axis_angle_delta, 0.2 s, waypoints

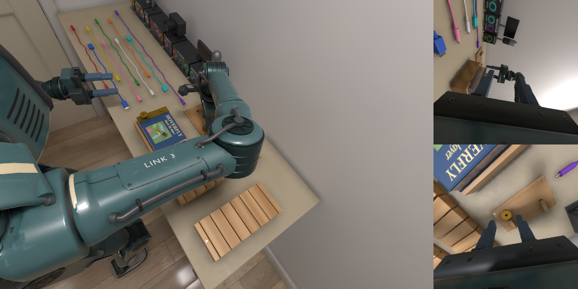R 523 -63 62, -1 -1 -100, 50 87 -1, 44. L 325 188 135, 89 -45 2, 0 5 100, 50. Base. Camera 180 -378 665, 43 31 -85, 74 -65 14

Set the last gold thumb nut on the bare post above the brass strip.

right position: 0.0 0.0 -0.7; rotation: -0.26 -0.96 -0.09 0.2
left position: 0.0 0.0 0.0; rotation: -0.31 -0.70 0.64 0.2
base: 0.0 0.0 0.0
